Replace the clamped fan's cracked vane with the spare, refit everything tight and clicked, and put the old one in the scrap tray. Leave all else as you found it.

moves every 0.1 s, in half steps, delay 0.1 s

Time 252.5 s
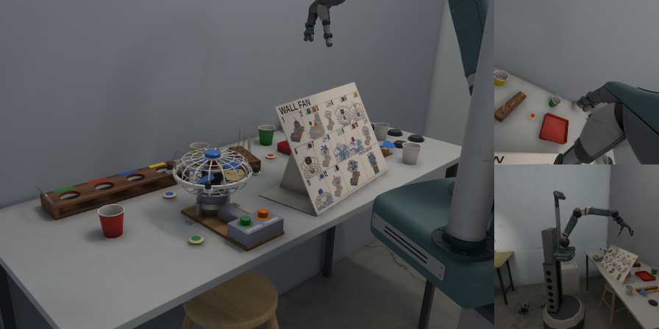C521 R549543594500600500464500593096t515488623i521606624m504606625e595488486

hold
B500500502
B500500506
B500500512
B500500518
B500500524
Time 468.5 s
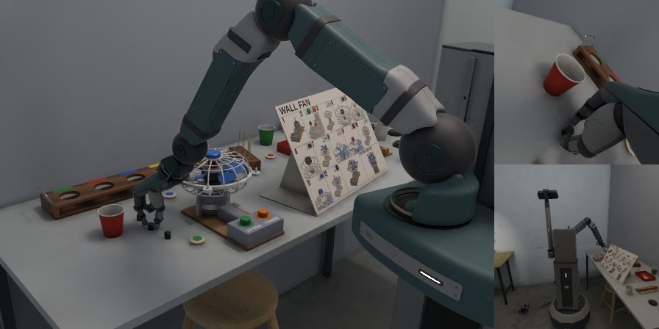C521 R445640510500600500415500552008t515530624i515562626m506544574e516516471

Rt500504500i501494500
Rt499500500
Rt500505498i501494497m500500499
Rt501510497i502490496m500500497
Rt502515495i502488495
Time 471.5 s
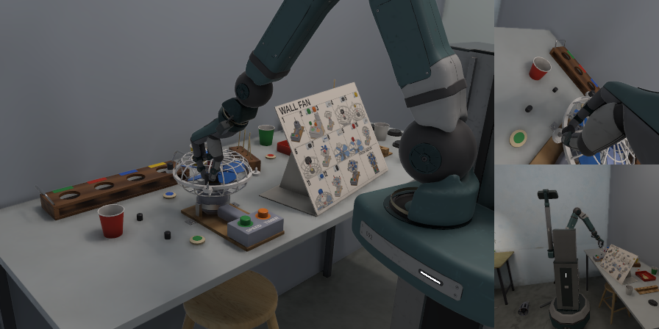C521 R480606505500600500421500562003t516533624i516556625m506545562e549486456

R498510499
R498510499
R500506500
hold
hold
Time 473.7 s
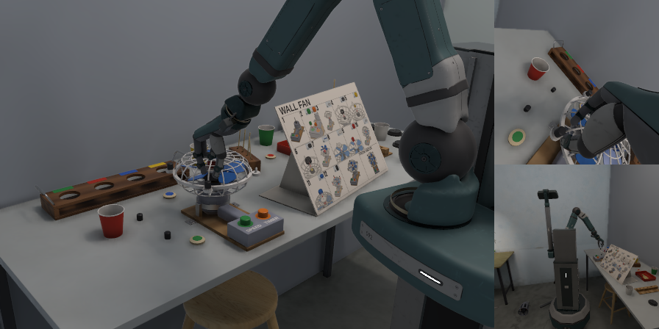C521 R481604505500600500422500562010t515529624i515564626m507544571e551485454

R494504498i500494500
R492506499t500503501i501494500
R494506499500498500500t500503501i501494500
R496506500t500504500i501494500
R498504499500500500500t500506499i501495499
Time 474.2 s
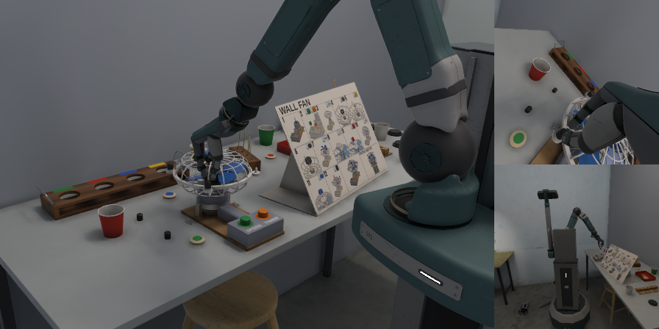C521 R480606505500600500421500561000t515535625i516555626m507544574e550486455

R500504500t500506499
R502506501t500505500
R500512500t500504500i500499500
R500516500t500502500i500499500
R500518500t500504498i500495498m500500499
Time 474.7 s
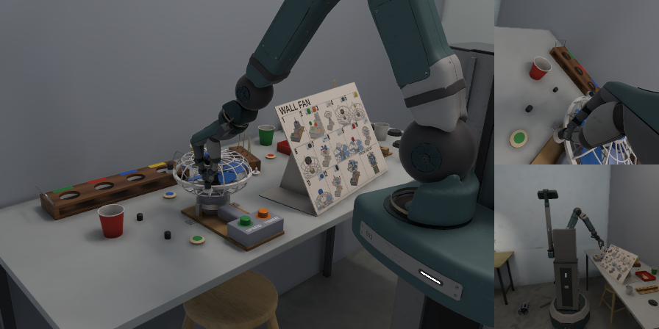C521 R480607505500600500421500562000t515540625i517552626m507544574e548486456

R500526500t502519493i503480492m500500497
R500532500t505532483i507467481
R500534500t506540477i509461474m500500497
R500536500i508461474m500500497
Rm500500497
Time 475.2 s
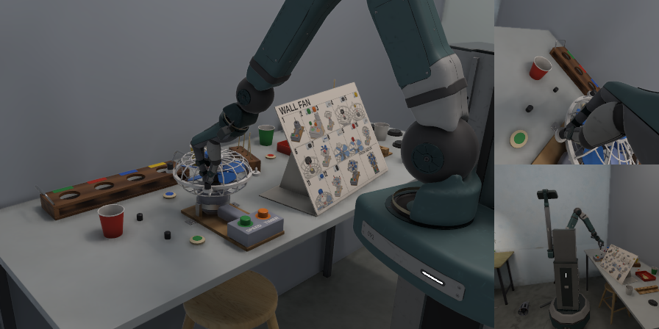C521 R480608505499600501421499562000t515541624i517550625m507544571e548487457

Rm500500497
Rm500500497
R500534500t506538478i508462474
R502524501t504526487i505475486m500500501
R502512501t502501498i501499497m500500505
R503502499t500483501i498518500m500499507
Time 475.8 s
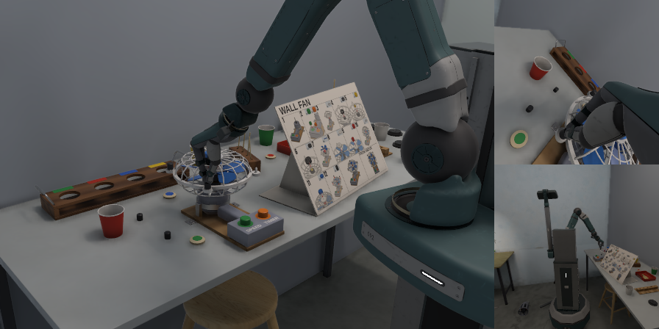C521 R480608505499600500421499562000t514541624i517550625m507544567e548487456

R503490499t501480501i498522500m500500506
R500472500t501478501
R498460499t500490500i499509500
R488458497500498500500t500498500
R474462495500496500500t500502500i500499500
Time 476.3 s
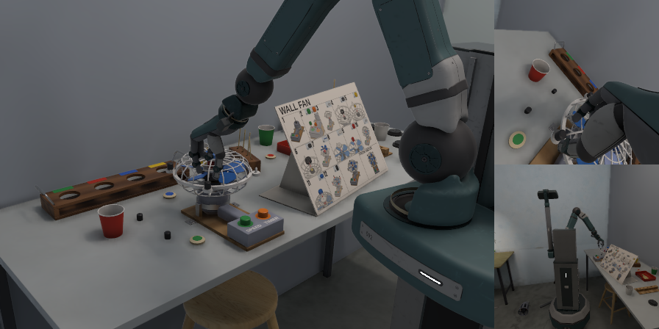C521 R480603505500600500421500562022t515520624i515571625m507544574e551485454

R452490490500492500500
R436524487500488500500
R431552488500488500500
R434566487500490500500
R447578486499492502500
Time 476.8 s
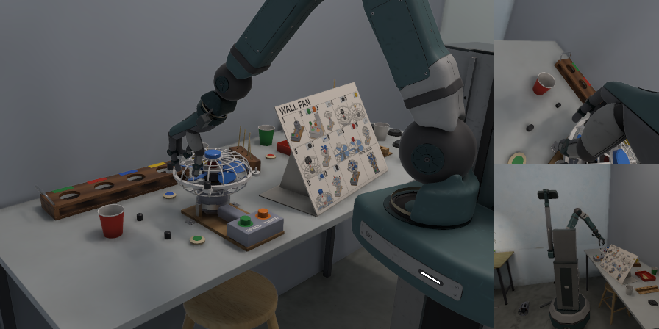C521 R465606503500600500416500554020t515522624i515571625m507544574e540490458

R461586490499494502500
R475586493
R487578494
R494564498
R498548499
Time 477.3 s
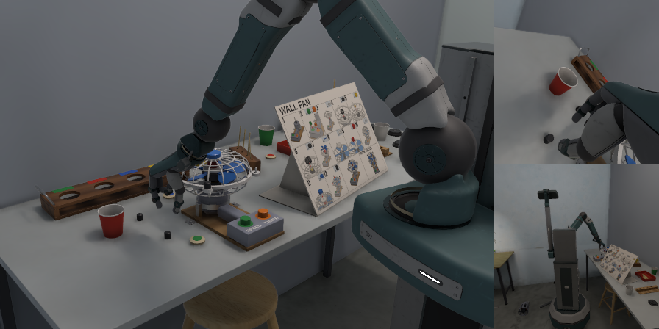C521 R457627501500600499414500551020t515522624i515571625m507544574e525503465

R501526498
R501508498
hold
hold
R498516499500498500500t500505500i500496500
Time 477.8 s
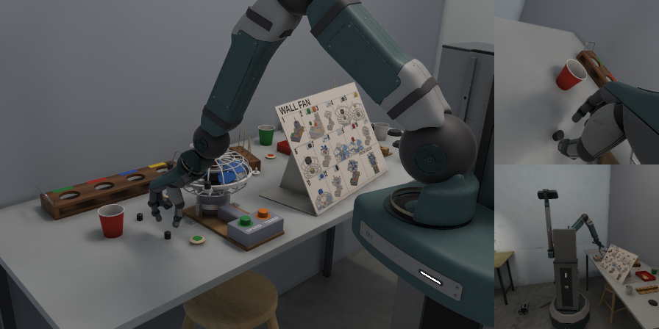C521 R457632500500600500414500551020t515522624i515571625m507544574e523505466

R498532499
R498536499i500496500
R498530499t500504500i500496500
R500518500t500504500i500496500
Ri500496500
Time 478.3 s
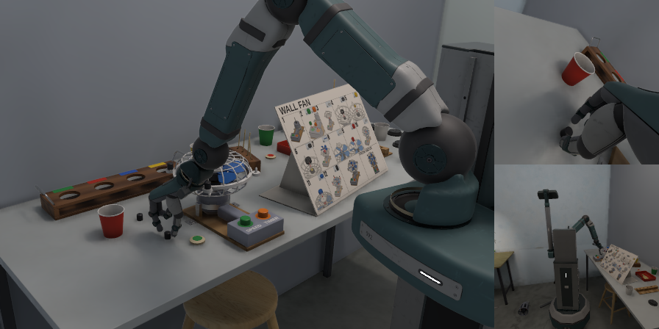C521 R456640500500600500414500551012t516528624i515566625m507544574e519510468

Rt499504500i500496500
Rt499504500i500496500
Rt499504500i500496500
Rt500504500i500495500
Rt500501500i500499500
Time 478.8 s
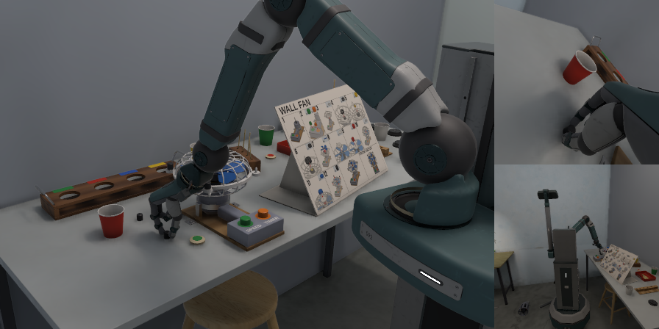C521 R457640500500600500414500551004t515533624i515561626m507544574e519510468

Rt501505498i501495498m500500499
Rt502510496i502490496m500500497
Rt501513496i502488496
R500496500t501512496m500500497
R500482500m500500497
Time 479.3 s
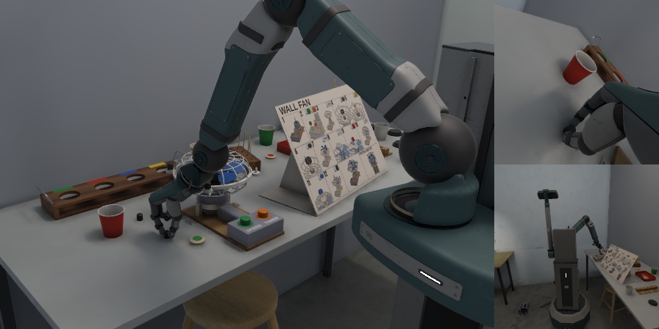C521 R457640500500600500414500551002t515535624i516559625m507544571e520510468

R501464498m500500497
R503438499m500500497
R506418502500500500500
R514408504500502500500i502488496m500500497
R524404506500504500500
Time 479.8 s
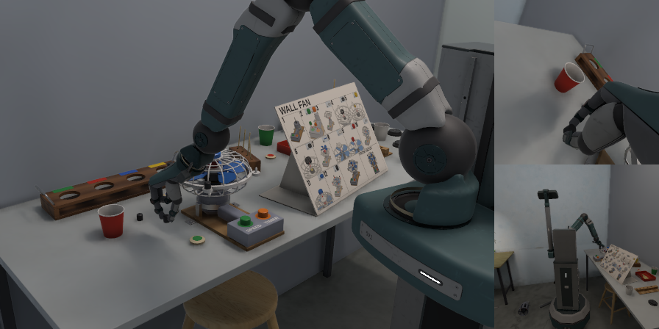C521 R458625500500600500414500551001t515535624i516559625m507544568e529498462

R533404510500506500500
R545410513500506500500m500500497
R556420518501510498500
R564426523499512497500
R572436531498516499500
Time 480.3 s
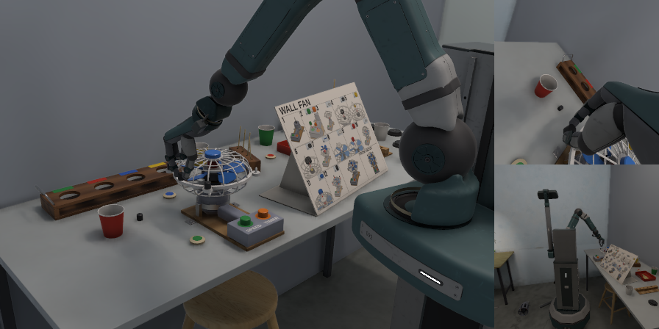C521 R469600504499600500418499557002t515535624i516559625m507544564e549486454

R579446539500518500500
R582458547501520498500
R586468553501522498500
R585480561501524498500
R582492566501524498500
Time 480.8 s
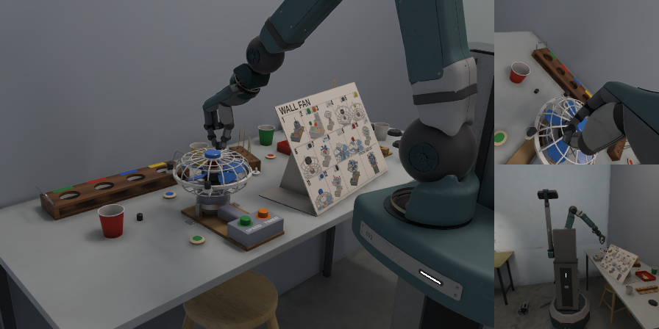C521 R490588514499600500430499571002t515535624i516559625m507544563e564481448

R575518568501524498500
R564542563501522498500
R547562548501514498500
R530570532501508498500
R516564518
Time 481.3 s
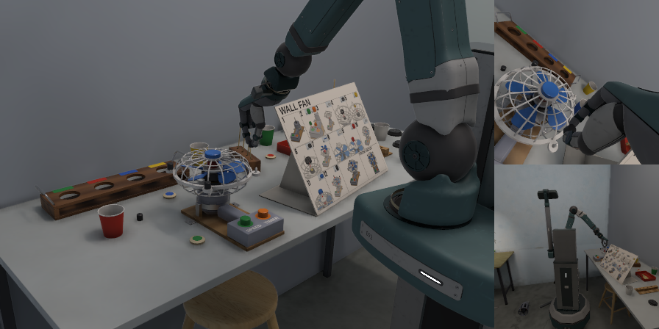C521 R506597529500600500443500582002t515535624i516559625m507544563e561483457

R508548506500502500500
R504526502
R502508501
hold
hold
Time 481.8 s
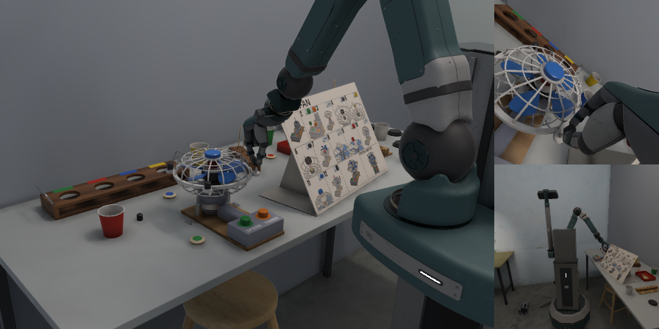C521 R507606530500600500444500583002t515535624i516559625m507544563e558485462

R500504500t503511497m500501499
R500508500
R500510500
R500512500
hold
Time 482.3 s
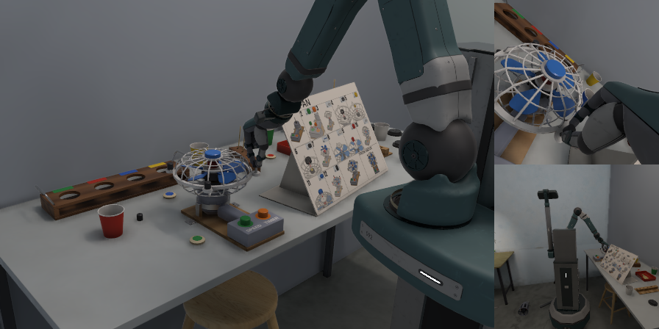C521 R507608530500600500444500583002t516535624i516559625m507545562e557486463

hold
hold
R500506500t500506498i501494498
R500512500t500501500i500499500
Rt500498500i500502500
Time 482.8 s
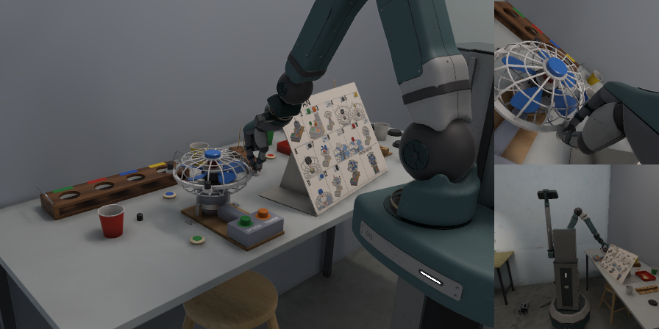C521 R507609530500600500444500583003t516534624i516559625m507545562e556487464

Rt501497500i500504500
R499494502
R501488503t500498500
R504482502m500500502
R505478498500502500500i499501500m500499506
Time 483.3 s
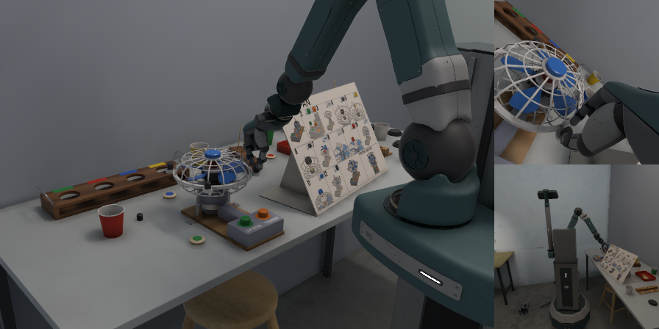C521 R508607530500600500444500583008t516531624i516563625m507545563e557486463

R505480498t499499500
R505486498m499499508
R504494500
R502498501m499500505
Rm500500502
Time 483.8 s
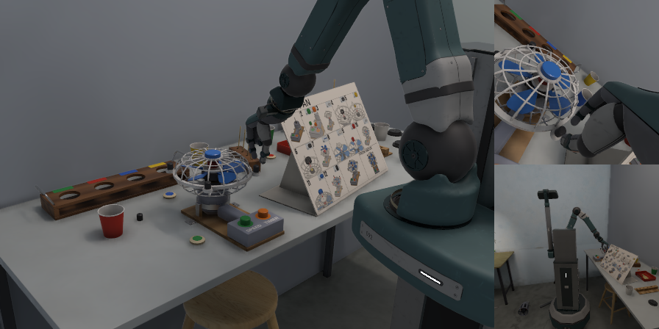C521 R509604530500600500445500584009t516530624i515564625m506543572e559485460

Rm500500502
Rt500504500i501495500
R496502500
R493506501
R493508501t499504500i500495500
R496508500i500496500
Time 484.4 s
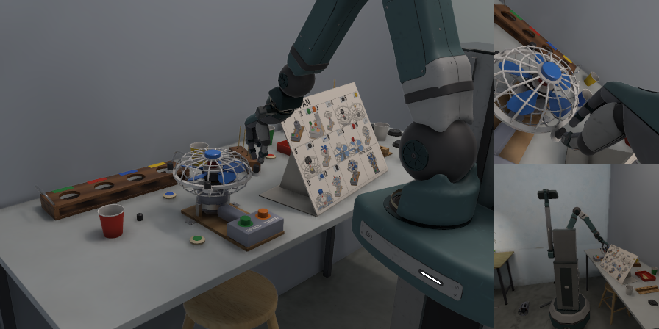C521 R508605530500600500445500583003t516534624i516559625m506543574e558485461

R497508501t499503500i500495500
R500508500t500504500i500495500
R500510500t500504500i500495500
R500514500t500504500
R500518500t500504500i500497499
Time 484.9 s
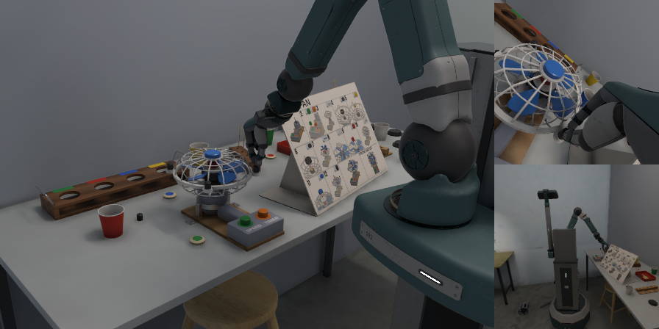C521 R507607530500600500445500583000t515539624i516553626m506543574e557486463

R501524498500500500500
R501530498t502515494i503483493m500500499
R500534500t504529486i506469484m500500497
Rt507539477i509459474
Rm500500497
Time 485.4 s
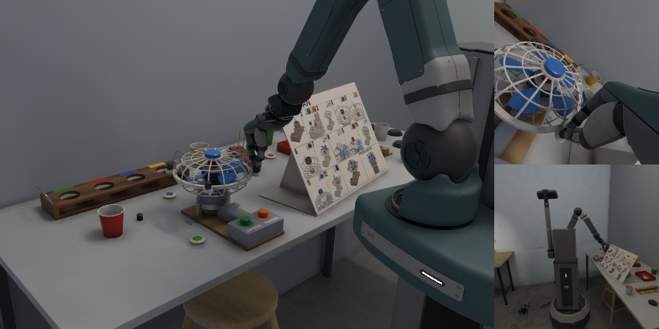C521 R508608531499600501445499583000t515540624i518550625m506544572e556487464

Ri508461474m500500497
R500534500m500500497
R500532500t506537479i508462474
R501522498t505526487i505474485m501500500
R501510498t502502498i500499497m500500504
R503500499t501484501i498518500m500500506
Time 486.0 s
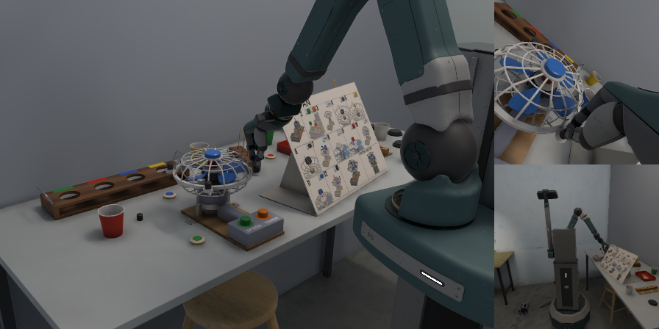C521 R507608531499600500445499583000t514541624i517550625m507544568e557486463

R503488499t501480501i498522500
R500472500t501478501i498521501
R498460499t500490500i499510500
R486446498500496500500t500498500i500502500
R469438495500492500500t500502500i500499500
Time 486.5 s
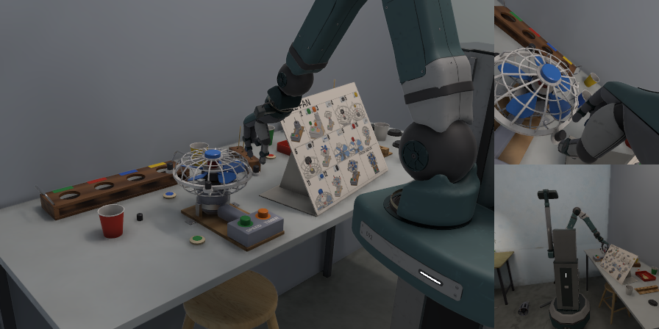C521 R507601530500600500444500583022t515520624i515572625m506544574e560484458

R442448492500488500500
R417466490500484500500
R403486488500482500500
R397500486500480500500
R398510484500482500500
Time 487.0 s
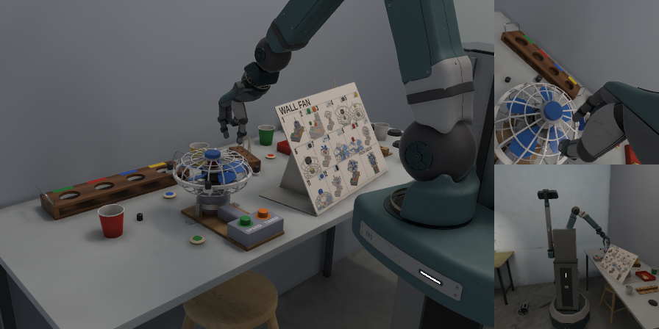C521 R488591528500600500433500575020t515522624i515571625m506544574e555485458

R398516484499484502500
R398522484501484503500
R400528485501484503500
R402536484499486502500
R407544484499488502500
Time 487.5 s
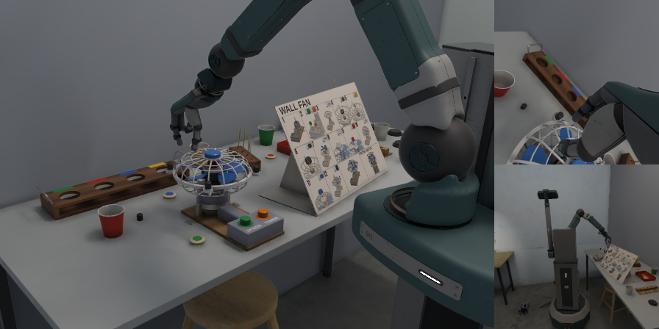C521 R461597525500600500423500564020t515522624i515571625m506544574e539494465

R414554487499488502500
R422564488502490501500
R433576488501492503500
R447584492499494502500
R465586496
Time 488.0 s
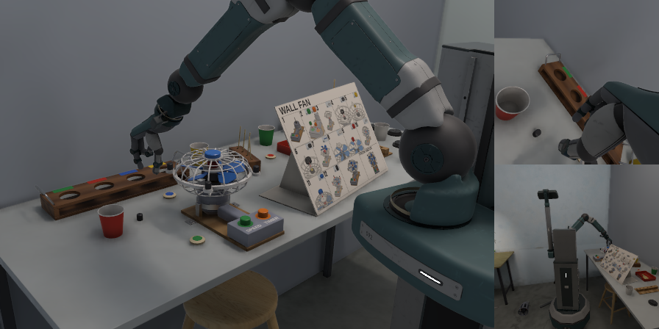C521 R440614522500600500417500556020t515522624i515571625m506544574e522509471

R480584496501498503500
R491568496
R496550498
R498528499500500500500
hold
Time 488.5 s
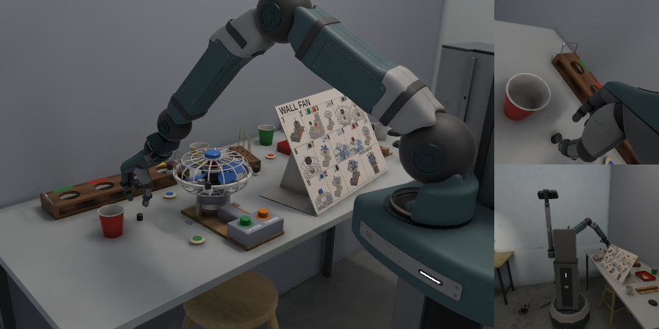C521 R436632521500600500416500555020t515522624i515571625m506544574e516519474

hold
hold
R502516501t500504500i500496500
R501530503
R501534503t500504500i500496500
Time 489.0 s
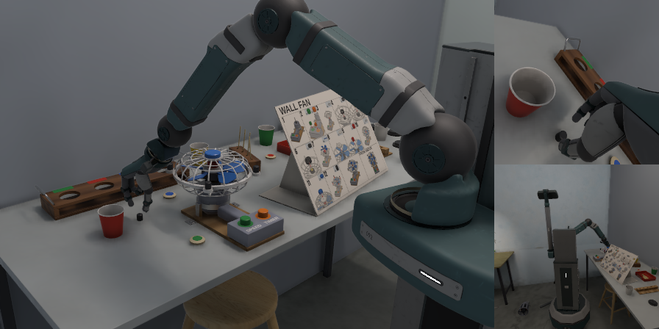C521 R436636522500600500416500555016t515525624i515569625m506544574e515521475

R500530500t500504500i500496500
R500518500i500496500
Rt500503500i500496500
Rt500503500i500495500
Rt500504500
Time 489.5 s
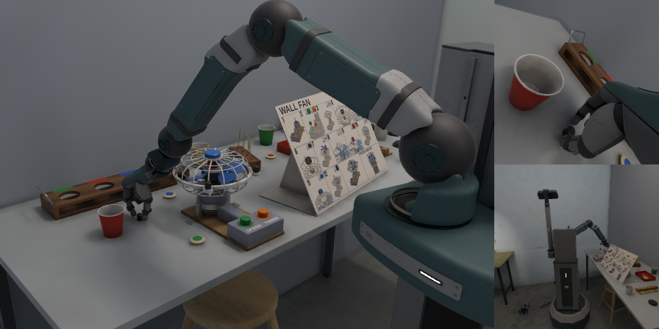C521 R436640522500600500416500555009t515529624i515564625m506544574e513524476

Ri500495500
Rt500504500i501495500
Rt500504500i501495500
Rt500501500i500498500
Rt501506498i501494498m500500499
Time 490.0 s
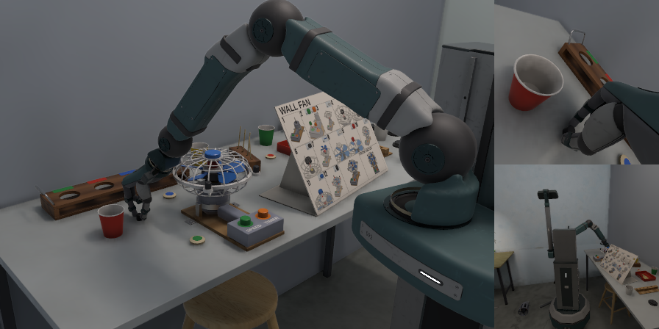C521 R436640522500600500416500555004t515532625i516559626m506544574e513524476

Rt501511496i502489495m500500497
R500498500t501513496i502488495
R500482500t501513496i502488496m500500497
R501464503m500500497
R503440512500502500500m500500497
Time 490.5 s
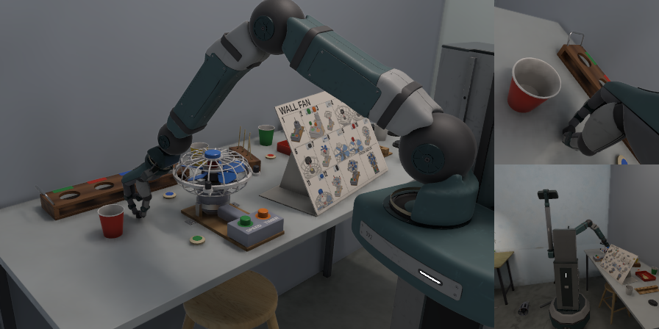C521 R436636522500600500416500555002t515534624i517558625m506544570e515521475

R507424529500504500500m500500497
R514420548500508500500
R522422564500512500500t502512496m500500497
R530426572500514500500
R538432573500514500500
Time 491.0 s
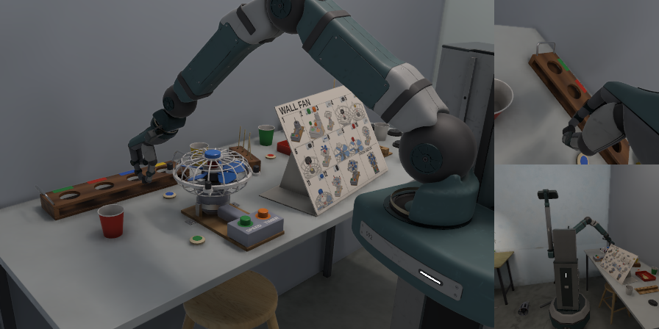C521 R441615535499600500421500562002t515534624i517558625m506544566e523512476

R545436572500514500500m500500497
R556438568501514498500
R565442561501514498500
R573442553500514500500t503512497m500501499
R584446543500516500500
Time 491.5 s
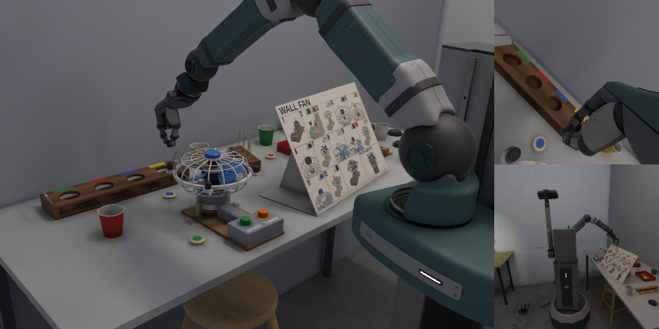C521 R456599552499600500430499572002t515534624i517558625m506544563e533505478

R590454534500516500500
R594476525500514500500
R591500516499512497500
R571532507499510497500
R547556503500506500500
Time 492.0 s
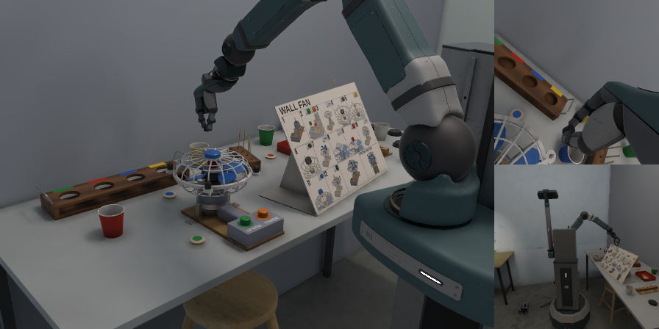C521 R479595558500600500440500580003t516534624i517558625m506545563e544497477

R525562502500504500500
R512550503
R504526502
hold
hold
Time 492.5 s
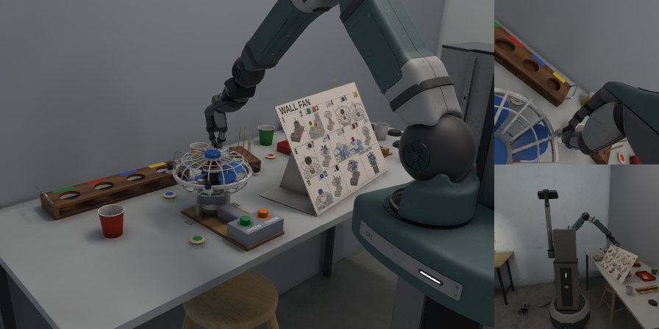C521 R482606558500600500442500581003t516534624i517558625m507545563e543500480

hold
R500504500
R500508500
R500512500
R500512500
hold
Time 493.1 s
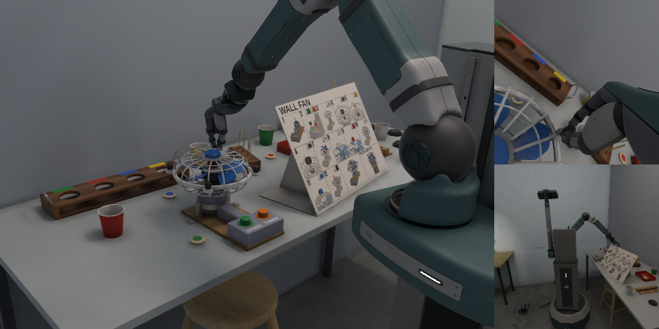C521 R482608558500600500442500581003t516534624i517558625m507545563e543501481

hold
hold
R500504500t501506498i500494498
R500508500t500501500i500499500
Rt500498500i500502500
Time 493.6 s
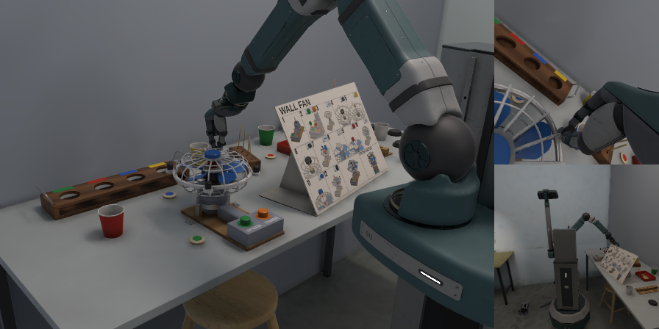C521 R482609558500600500442500581003t516533624i516558626m507545563e542501481

Rt500496500i500504500
R500496500
R502492501i500503500
R504484500i500502500m500500502
R507478499i499502500m500500504
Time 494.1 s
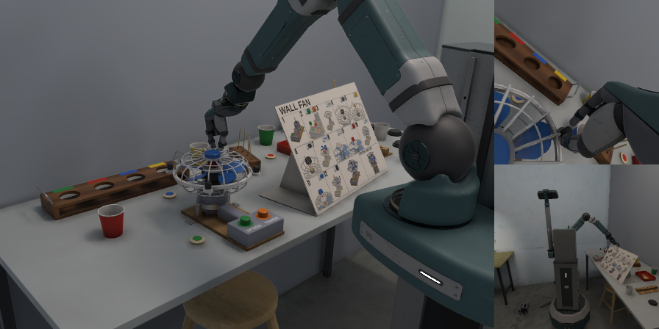C521 R482607558500600500442500581009t516530624i516563626m507545563e543500480

R507480499m500499504
R504486500500502500500m500499507
Rm500500505
R502498501
Rm500500502
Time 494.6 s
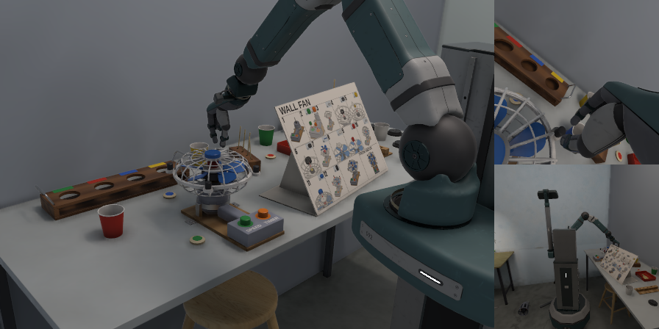C521 R484604558500600500442500582010t516529624i515564626m507544571e544499479

Rm500500502
Rt499504500i500495500m500499503
R496504500
R493506501500498500500t499504500i500494500
R493508501t500504500i501494500
R496506500t500504500i501494500
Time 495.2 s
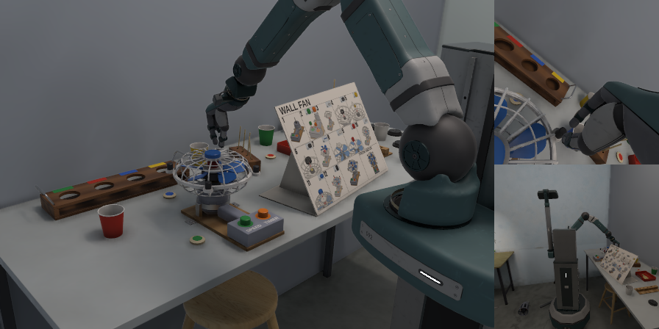C521 R483605558500600500442500581002t515534624i516558626m507543574e544500480

R498506499t500504500i501494500
R498508499t500504500i501494499
R500512500t500504500
R500516500t500504500
R500518500t500505500i500499500
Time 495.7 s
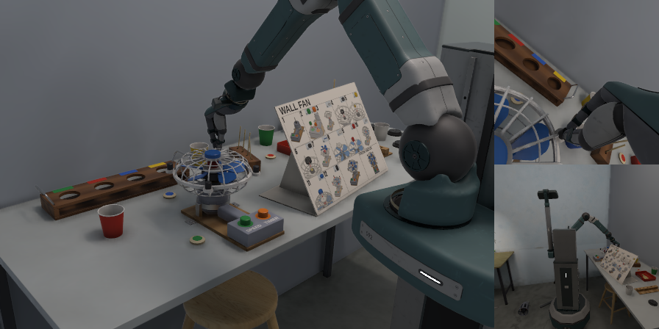C521 R482608558500600500442499581000t515538625i517551625m507543574e543501481

R501524498t501507498i501494498
R500530500t503522490i504478490m500500498
R500536500t505536480i507465479m500500497
R501536498t506540476i508461474m500500497
Rm500500497
